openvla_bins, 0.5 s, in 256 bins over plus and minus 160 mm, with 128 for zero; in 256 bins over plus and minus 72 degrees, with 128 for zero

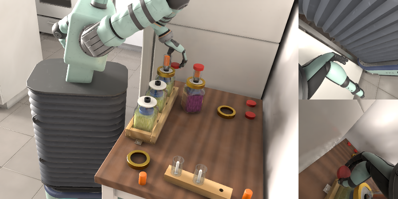R 116 -156 1290, -7 83 56, 94 24 -24, 36, tips 13 13 104, 18 62 106, 4 62 106. L -284 7 1788, -8 83 55, -68 -44 58, 81, tips 13 10 103, 18 -89 104, 3 -89 105. Base. Camera 1521, 8 -83 -55

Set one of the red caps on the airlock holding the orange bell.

113 88 59 124 165 153 66 128 128 128 128 128 128 128 128 128 128 128 128 128 128 128 255 128 128 128 128 128 128 128 128 128 128 128 128
